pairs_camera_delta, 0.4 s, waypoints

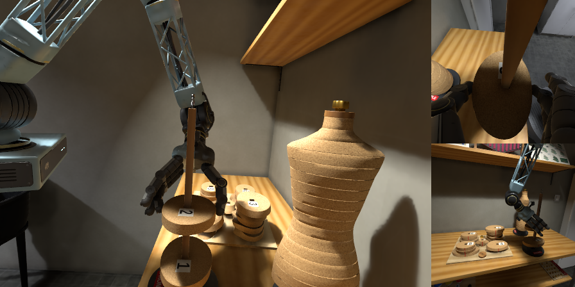R -62 145 544, -2 82 -58, -100 -7 -6, 115, tips 0 -71 176, 30 94 177, 0 67 178, -30 94 176. Camera 449, 7 -98 -17

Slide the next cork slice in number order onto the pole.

position x=-6 y=+84 z=+15 rotation rx=+0.3 ry=-0.1 rz=-0.1 grip=-15 thumb thumb_x=+0 thumb_y=+12 thumb_z=+1 index index_x=+0 index_y=+0 index_z=+0 middle middle_x=+0 middle_y=-17 middle_z=+1 ring ring_x=+0 ring_y=+0 ring_z=+1
